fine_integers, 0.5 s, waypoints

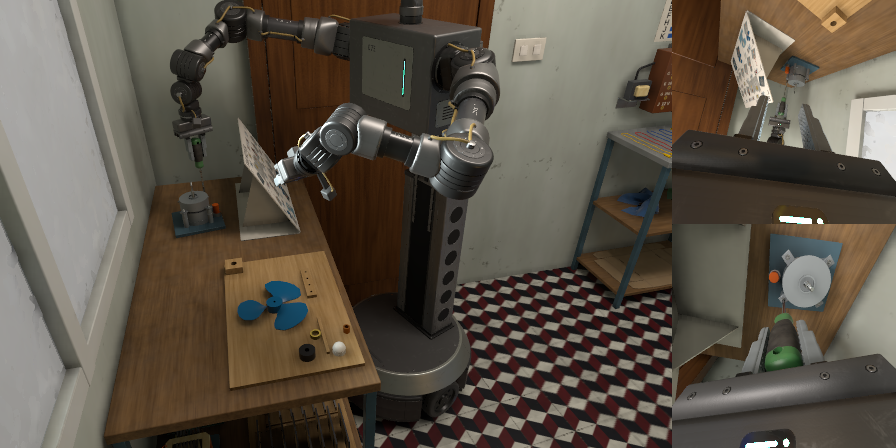R 577 -402 227, 0 0 -100, 100 9 0, 33. L 531 114 327, 0 -78 -62, 100 0 0, 40. Base. Camera 1038 1063 842, -48 -71 -52, -82 57 -2
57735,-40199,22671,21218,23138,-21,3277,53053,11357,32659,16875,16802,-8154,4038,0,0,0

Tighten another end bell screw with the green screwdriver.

57554,-40137,22225,29443,11061,-45,1964,53050,11369,32661,16889,16776,-8164,4038,9,0,0
